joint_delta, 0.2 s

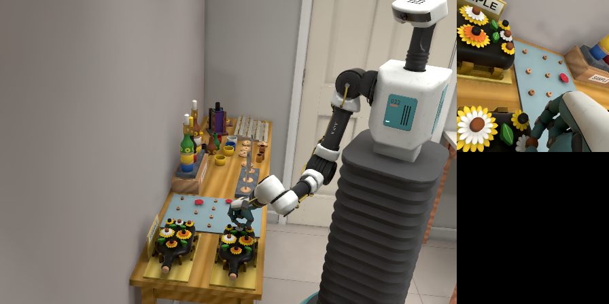R joints 7 8 90 -30 -101 93, 380 -387 76, 0 0 -100, -15 -99 0, 3, tips 18 34 106, 19 58 108, 7 45 63, -10 43 55, -22 42 50. Torso joints 426. Base. Camera 1440 233 977, -75 -48 -45, -55 83 4

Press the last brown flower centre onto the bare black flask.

R498499501499500500498t500504498i501496498m500500501r500499500l501500500 B500500500
